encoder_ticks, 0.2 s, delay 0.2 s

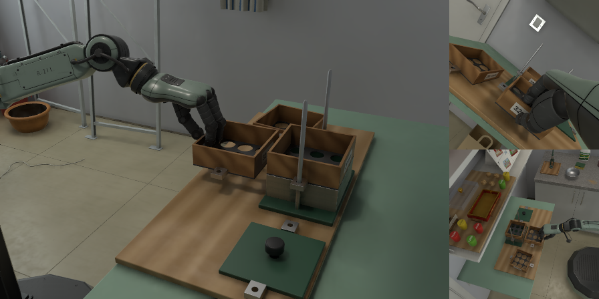R joints -16 -11 118 -18 -51 21, 565 95 77, 36 -1 -93, 93 -2 36, 0, tips 20 46 149, 28 67 151, 5 64 149, -16 62 146. Torso joints 727. Camera 834 -695 505, -25 84 -48, 96 28 -1
1871,1924,3387,1840,1467,2282,0,20,46,149,28,67,151,5,64,149,-16,62,146,727

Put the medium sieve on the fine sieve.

1877,1970,3535,1885,1301,2203,0,22,67,141,27,53,145,5,60,147,-15,59,144,727
